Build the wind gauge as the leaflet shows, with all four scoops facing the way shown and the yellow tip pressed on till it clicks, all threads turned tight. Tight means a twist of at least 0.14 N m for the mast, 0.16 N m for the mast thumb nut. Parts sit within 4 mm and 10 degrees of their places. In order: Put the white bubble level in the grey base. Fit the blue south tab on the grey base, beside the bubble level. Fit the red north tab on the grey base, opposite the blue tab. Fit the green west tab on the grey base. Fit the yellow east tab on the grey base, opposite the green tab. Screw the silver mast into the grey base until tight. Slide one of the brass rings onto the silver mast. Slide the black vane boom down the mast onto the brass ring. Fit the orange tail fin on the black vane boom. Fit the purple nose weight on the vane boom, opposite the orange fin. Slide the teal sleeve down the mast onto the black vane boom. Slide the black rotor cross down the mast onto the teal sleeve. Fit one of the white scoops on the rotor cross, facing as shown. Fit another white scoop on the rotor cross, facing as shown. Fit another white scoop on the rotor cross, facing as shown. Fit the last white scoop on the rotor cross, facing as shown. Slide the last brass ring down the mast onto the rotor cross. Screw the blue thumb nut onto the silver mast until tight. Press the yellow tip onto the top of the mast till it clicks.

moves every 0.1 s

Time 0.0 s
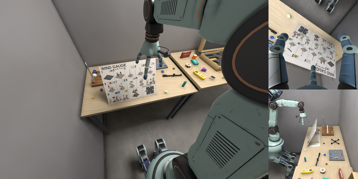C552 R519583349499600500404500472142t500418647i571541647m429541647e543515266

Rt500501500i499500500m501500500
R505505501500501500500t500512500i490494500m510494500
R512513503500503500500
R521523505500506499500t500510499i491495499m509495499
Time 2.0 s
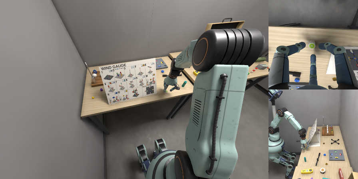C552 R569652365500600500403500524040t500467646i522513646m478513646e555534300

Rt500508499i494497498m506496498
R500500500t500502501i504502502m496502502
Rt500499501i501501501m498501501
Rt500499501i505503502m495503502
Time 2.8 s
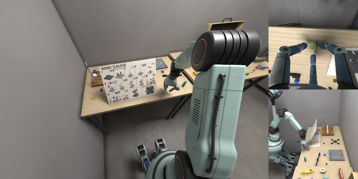C552 R569654366500600500403500524040t500472646i524514647m476514647e555535302

R503513501
R501510500
R500505500
R500502500
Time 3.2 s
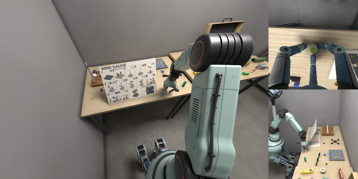C552 R570659366500600500403500524040t500472646i524514647m476514647e556538304

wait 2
Rt500505500i495498500m505497500
hold
Rt500505500i495497500m505497500
Rt500505500i496497500m505497500
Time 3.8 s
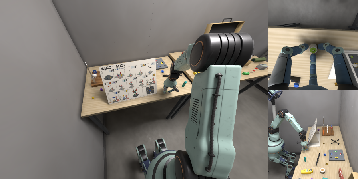C552 R570659366500600500403500524031t500477646i520512647m480512647e556538304

Rt500505500i496497500m505497500
Rt500505500i495497500m505497500
Rt500505500i495497500m505497500
Rt500502499i497498498m504498498
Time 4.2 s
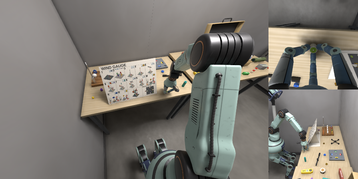C552 R570659366500600500403500524021t500482647i516509647m484509648e556538304

Rt500506497i491495495m510495495
Rt500511494i485492491m515491490
Rt500513494i483491491m517490490
Ri484491491
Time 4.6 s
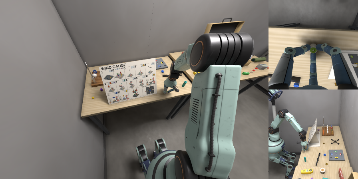C552 R570659366500600500403500524018t500483646i515509646m486508646e556538304

Rm515491491
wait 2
R500498500
R500493500e500493499
R500486500e500485500
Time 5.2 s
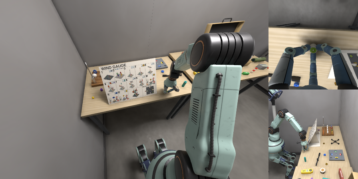C552 R570658366500600500403500524018t500483646i515508646m486508646e556537304

R500479501e500479500
R500475501e500477498
R500475501e500477498
R500476501e500477499
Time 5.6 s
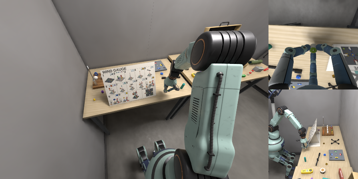C552 R570656367500600500403500524018t500483646i515508646m486508646e556536304

R499479501e500478501
R499480501e501478501
R500481501e501478502
R500480500501500500500e501476502
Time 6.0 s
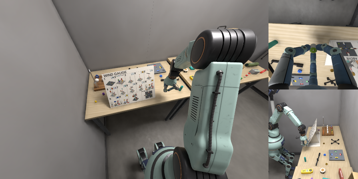C552 R570656368500600500403500524018t500483646i515508646m486508646e556534304

R500480500e501475503
R500479500e502475504
R500483500e502476506
R500491498499500500500e503481509
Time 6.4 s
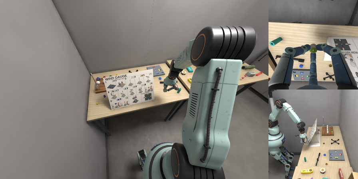C552 R570656368500600501403500524018t500483646i515508646m486508646e557533307

R501498497
R501501498
R500501497
hold
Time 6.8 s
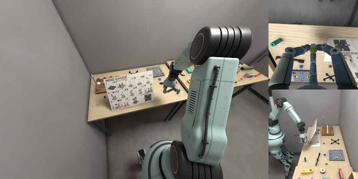C552 R570660367500600500403500524018t500483646i515508646m486508646e557535308

hold
hold
B506500499
B517501497
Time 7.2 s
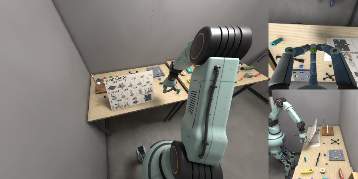C552 R570660368500600500403500524018t500483646i515508646m486508646e557535309

B529502495
B540503493
B549503491
B556503490
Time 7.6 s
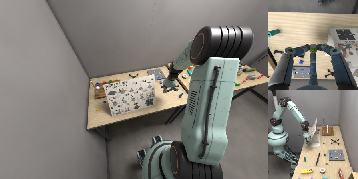C552 R570659368500600500403500524018t500483646i515508646m486508646e556535311

Rt500512494m514490492 B561504489
B564504489
B564504489
B562503489
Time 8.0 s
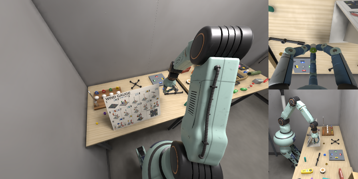C552 R570659368500600500403500524018t500483646i515509646m486508646e556535312

B558503489
B552503490
B543503492
B533502494
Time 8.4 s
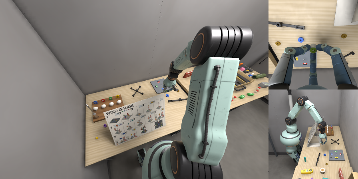C552 R570660367500600500403500524018t500483646i515509646m486508646e557535307

B522501496
B511501498
hold
hold
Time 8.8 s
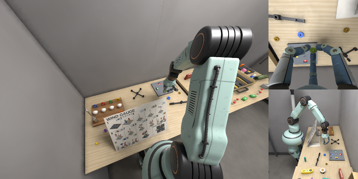C552 R570660367500600500403500524018t500483646i515509646m486508646e557535307

Ri486491492m515490491
hold
hold
hold
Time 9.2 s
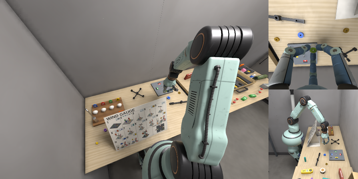C552 R570659368500600500403500524018t500483646i515508646m486508646e557535308

hold
R507503507500502500500
R514507516500503500500
R522511525500505500500
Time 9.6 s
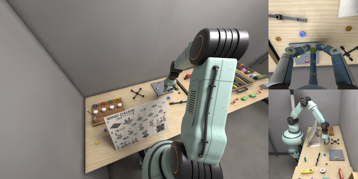C552 R572660370500600500403500526018t500483646i515508646m486508646e559538311

R528513530500507500500
R532517534500508500500
R533520536501508500500
R530524533501507500500
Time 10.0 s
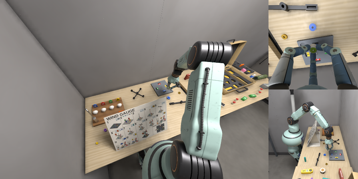C552 R586668386499600500407500537018t500483646i515508646m486508646e566552321

R526526528500506499500
R519526520500504499500
R511525512501502500500
R505520506
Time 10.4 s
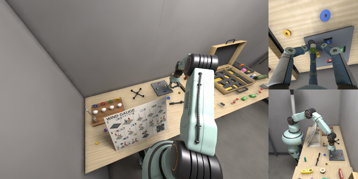C552 R594678394500600499410500543018t500483646i515508646m486508646e572567328

R501513502501501499500
R500506500
hold
R500500500
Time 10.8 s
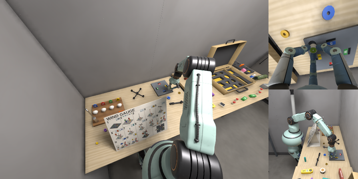C552 R595683395500600500410500544018t500483646i515508646m486508646e572569329

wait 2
R501501499
R502503499
R503504499500500499500
R502505500
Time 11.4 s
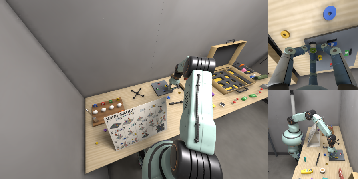C552 R596684395501600500410501544018t500483646i515508646m486508646e572570329

R500505500
R499505500
R500505500
R500505500
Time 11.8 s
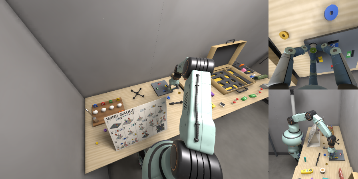C552 R596686395501600500410501544018t500483646i515508646m486508646e573571330

R500504500
R500503500
R500504500
R500504500
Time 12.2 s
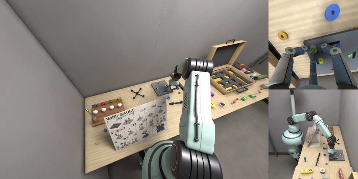C552 R596688395501600500410501544018t500483646i515508646m486508646e573573330

hold
R500500500
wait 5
Rt500509496i490493495m510493495
Rt500503499i497498499m503498499
Rt500499500i501501500m499501500
Rt500497500i503502500m497502500
Rt500495500i504503500m495503500
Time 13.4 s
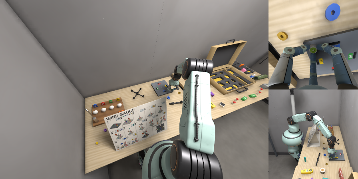C552 R596688395501600500410501544024t500480646i518510646m483509647e573573330

Rt500493500i505503500m493504500
Rt500496500m495503500
Ri502501500
hold
hold
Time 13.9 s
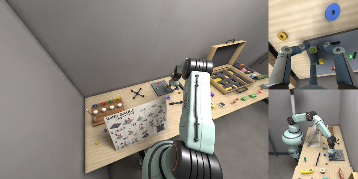C552 R596688395501600500410501544034t500475646i522512647m478513647e573573330

R500497500
R499486499500499500500m501500500
R495476498500498500500
R483470495499494500500
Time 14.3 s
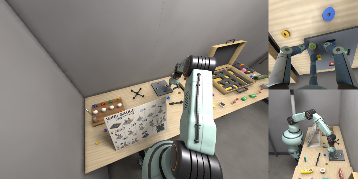C552 R595682395501600500409501542034t500475646i522512647m478513647e572568329

R468470492499490501500
R454474488499486501500
R445480485499483500500
R442485483499482500500
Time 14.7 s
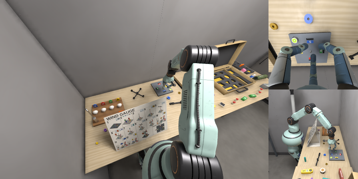C552 R573671389501600499402501520034t500475646i522512647m479513647e561555324

R440488483499480501500
R440490483499479501500
R441492483499478501500
R440492483499477501500
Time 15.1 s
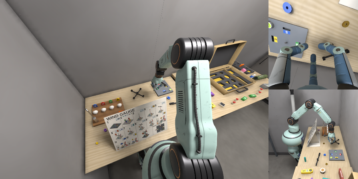C552 R550667382501600499400501492034t500475646i522512647m479513647e548546319

R440492483499476501500
R440493482499475501500
R440494482499475501500
R440493483499475501500
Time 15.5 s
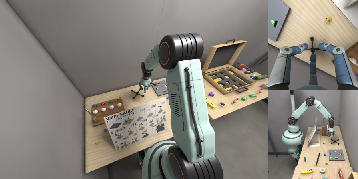C552 R520663373501600498413500451034t500475646i522512647m479513647e535541313

R440494483499475501500
R441495483499474501500
R440495483500474501500
R439495483500475501500
